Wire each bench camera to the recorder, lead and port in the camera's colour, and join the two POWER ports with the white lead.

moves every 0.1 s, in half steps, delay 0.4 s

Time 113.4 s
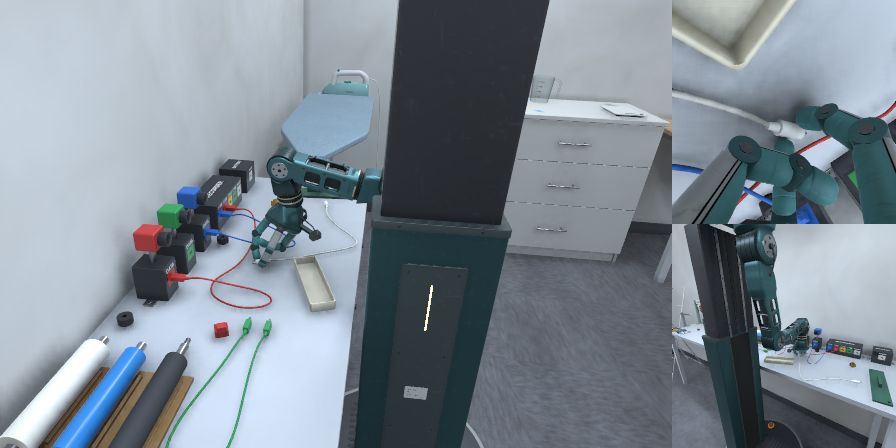C526 R461642496456587476424450460027t500529606i516509653m485508652e538589493

Ri489494494m504498498
Ri493496493m506497497
Ri499499496m508495496
Ri503502497m510494495
Ri504502498m512493494
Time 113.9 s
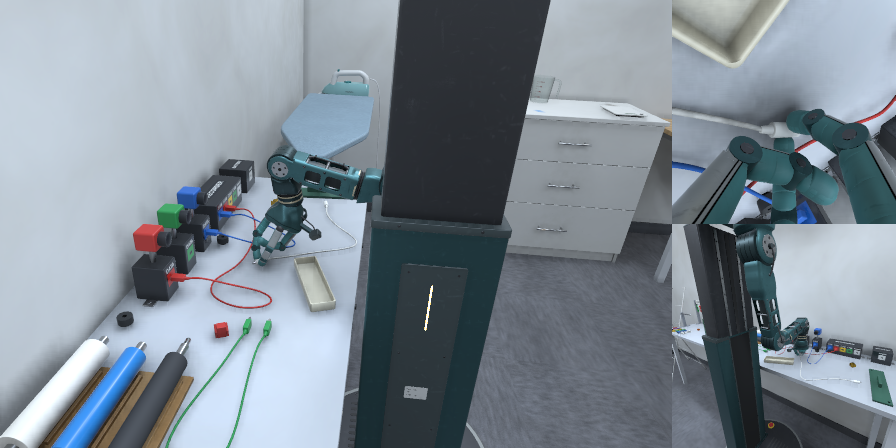C526 R461642496455586476424449460021t500529606i509505654m486508653e538589493

Ri504502499m512493494
Ri502501501
Ri499500502m508495497
Ri483490492m517490487
Rm519489485
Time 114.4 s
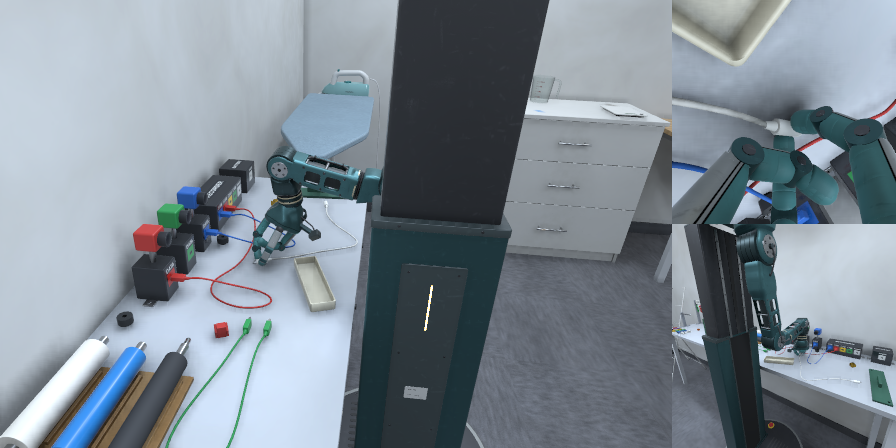C526 R461642497455586477424450460022t500529606i515509651m491505651e538589493

hold
hold
hold
Rt500500499
hold
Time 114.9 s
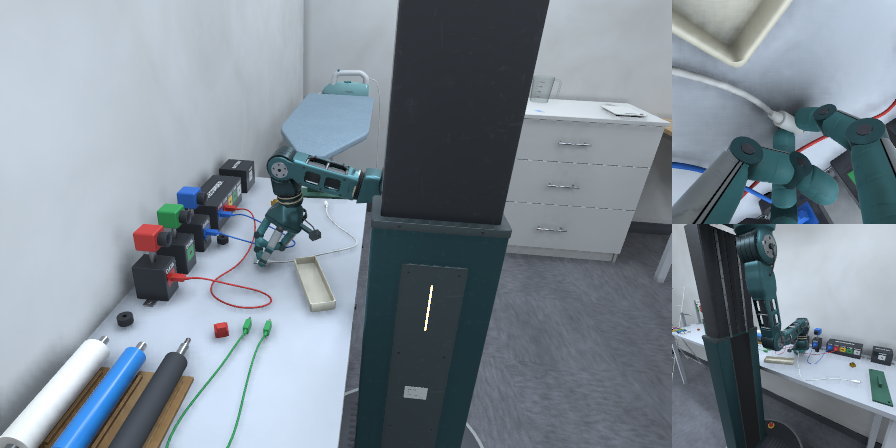C526 R461642497456586477424450460020t500529606i516509652m494503650e538589493

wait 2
Rt500500501i487493493m514492489
Ri503502500m490506499
Ri505503500
Ri506503500m490506499
Ri503502501m487508502
Rt500500499i499500500m493504503
Rm497502504
Ri498499500m501499503
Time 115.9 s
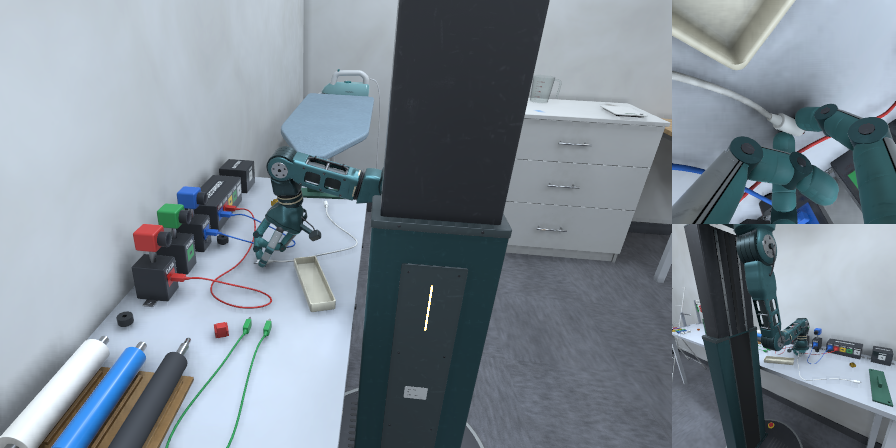C526 R461643496456587477423450460027t500529606i519511652m488507648e538589493

hold
hold
Rt500500501
hold
hold
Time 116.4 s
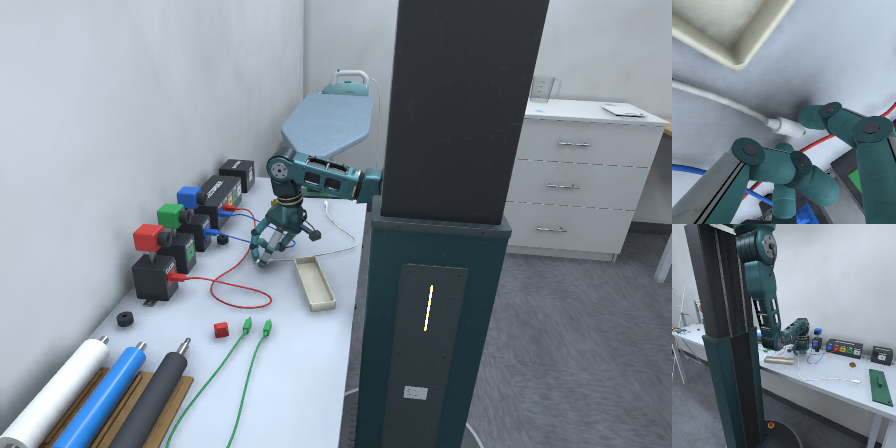C526 R461643496456587477423450460034t500529605i520511652m480512652e538589493

R504498498500508500500
R510496498500518500500
R514498496500522500500
R514500496499520499500
R510502498
R503502500500504500500
hold
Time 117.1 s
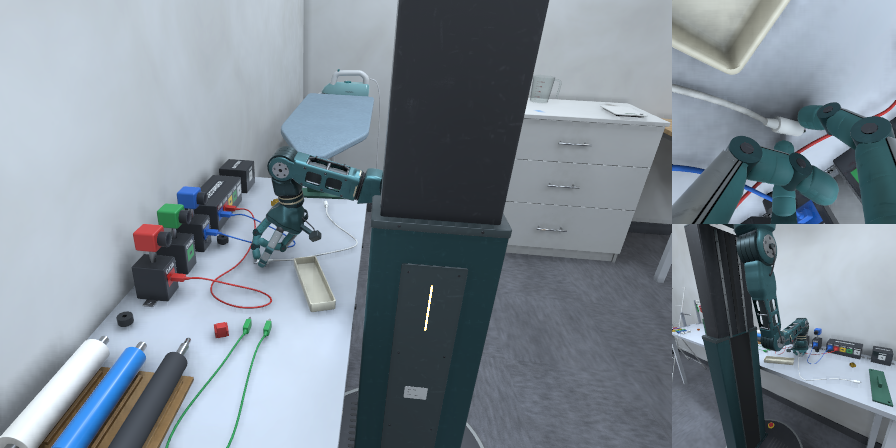C526 R462642496454587480421450466033t500529606i519511652m481511653e540589492

R500500500
Ri493496500m507496500
hold
hold
Rm505497499
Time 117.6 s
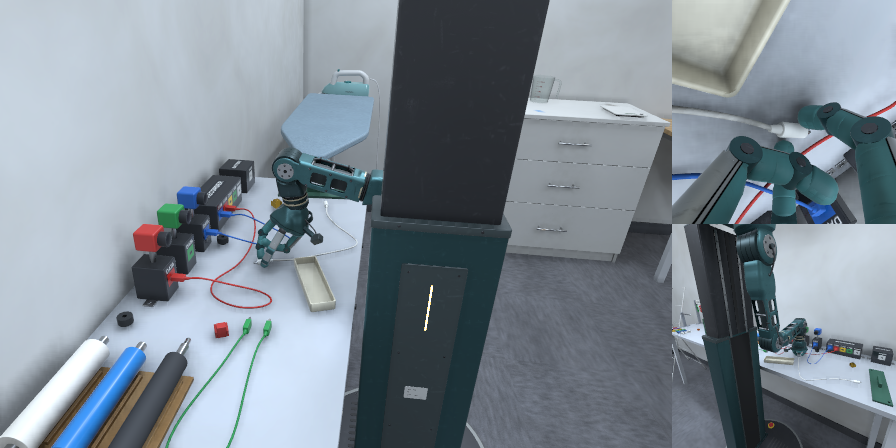C526 R463642496453587483418450471033t500529606i519511652m481511653e541589492

Rm506497499
Ri498499500m507496498
Rm507496497
Ri496498499m507496496
Ri495497498
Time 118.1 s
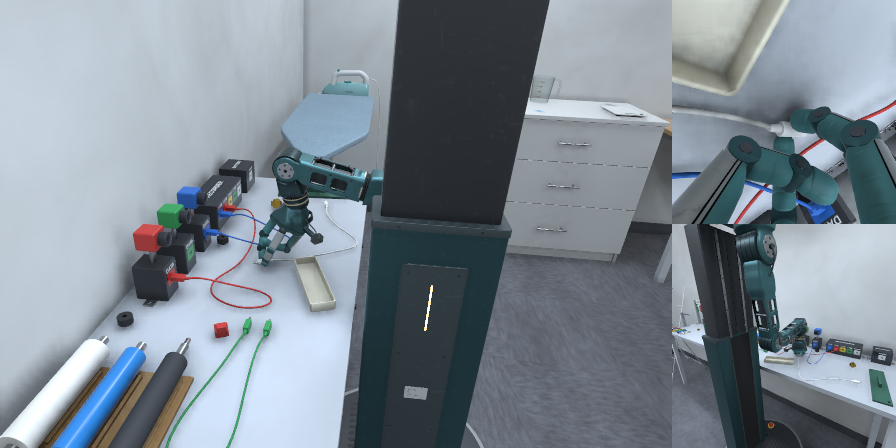C526 R463642496453587484418450471023t500529606i513508653m487508653e541589492

Ri494497497m505497496
Ri493496496m504498496
Ri493496495m503498496
Ri492496495m502499498
Rm502499499
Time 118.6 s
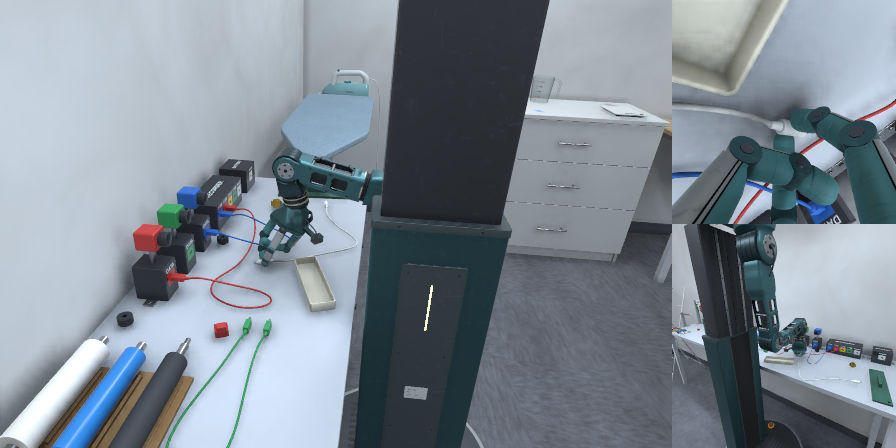C526 R463642496453587483418450471022t500529606i513508653m489506652e542589492

Ri502501497m495503498
Ri507504498m492505498
Ri510506498m490506498
Ri510506502m494503500
Ri503502503m501500502
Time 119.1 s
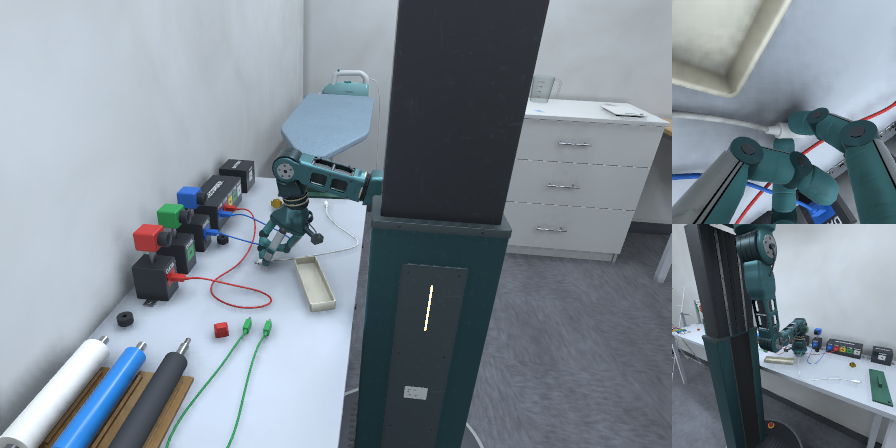C526 R464642496453587483418450471022t500529606i511506651m486508651e542589492

Rt500500499i498499503m504498503
Rm504497502
Rm503498501
Rt500500501
hold
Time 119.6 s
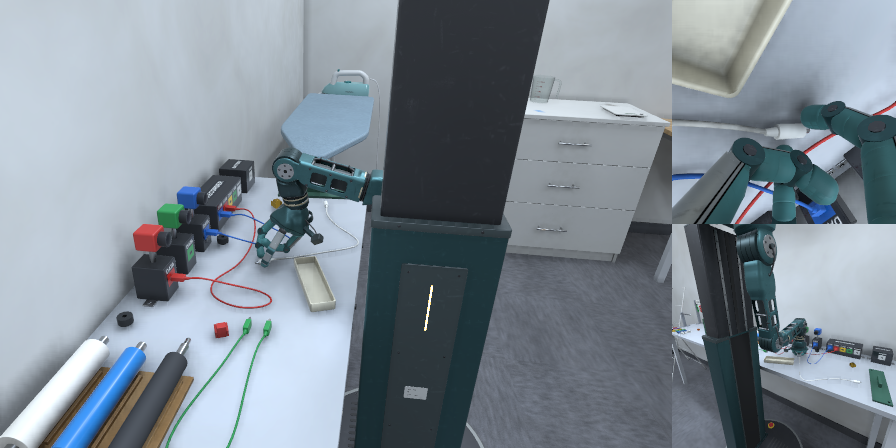C526 R464642496453587483418450471035t500529606i521512651m479512651e542589492

hold
R500498500
hold
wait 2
Ri495497500m505497500
hold
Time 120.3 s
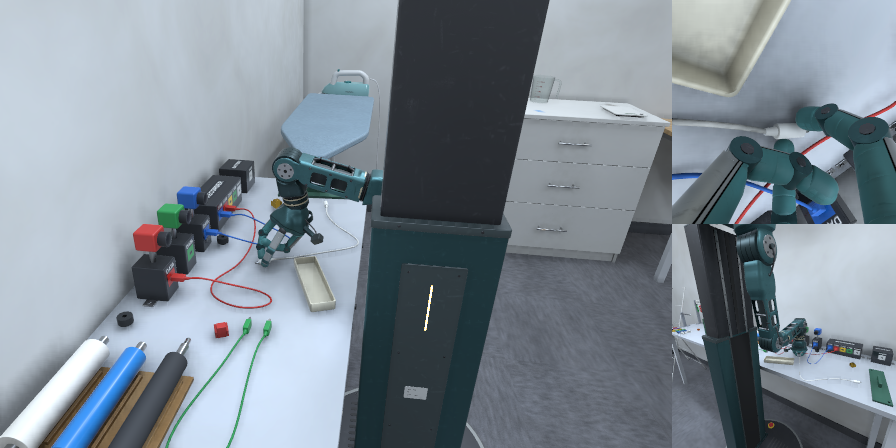C526 R464642496453587483418450471030t500529606i517510652m483510652e541589492

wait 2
Rm502499500
Ri498499500m503498500
Ri497498500
Ri496498500m504498499
Ri496497500
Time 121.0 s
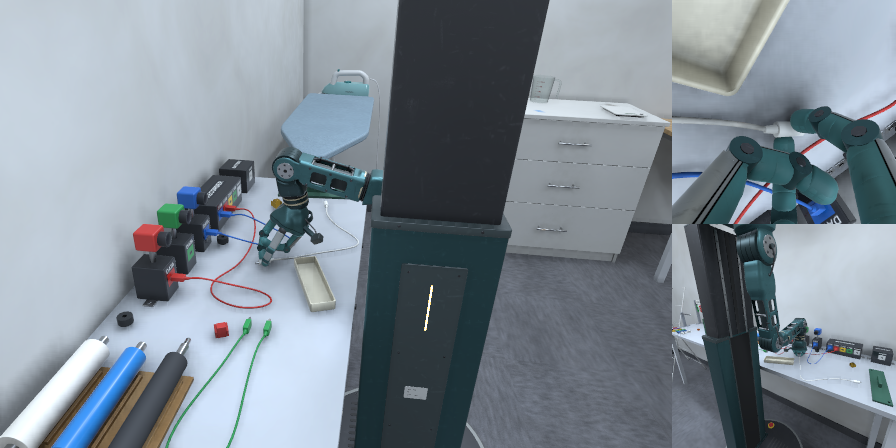C526 R463642496453587483418450471023t500529607i513508652m487508653e541589492

Ri495497499m504498498
Ri495497498m504498497
Ri496498496m504497496
Ri490494494m511494495
Ri482489488m520488486
Ri480488486
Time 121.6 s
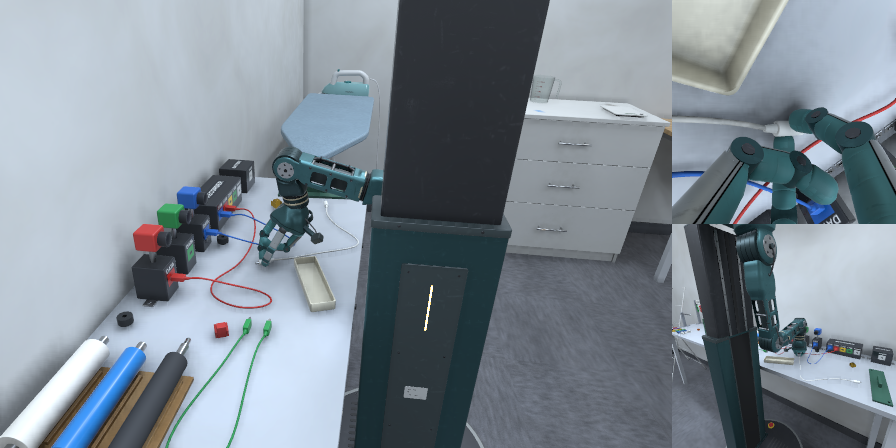C526 R464642496453587483418450471022t500529607i512507654m488507653e541589492

hold
hold
R500500500t500500499
hold
hold
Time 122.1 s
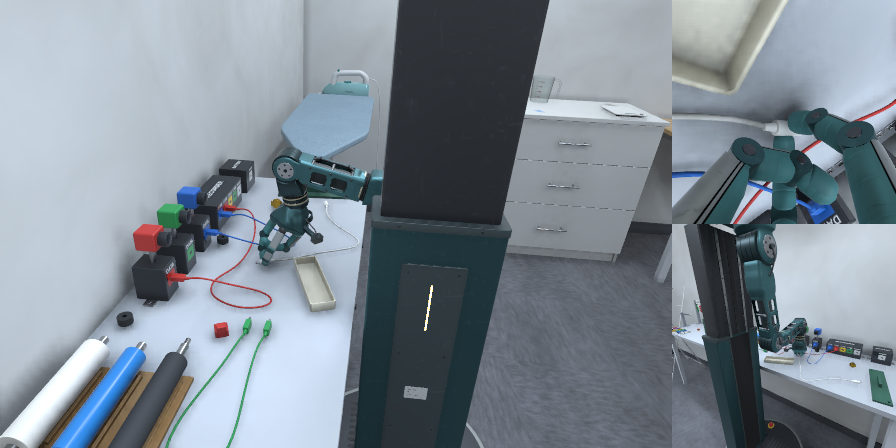C526 R463642496453587483418450471019t500529607i511506652m490506651e541589492

Rt500500501
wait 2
R498470509500500508500
R495440517502500518500
R492412527506502529500
R489400536508506534500
R483402552506516535500
R476414569503528530500
R467440585498540523500
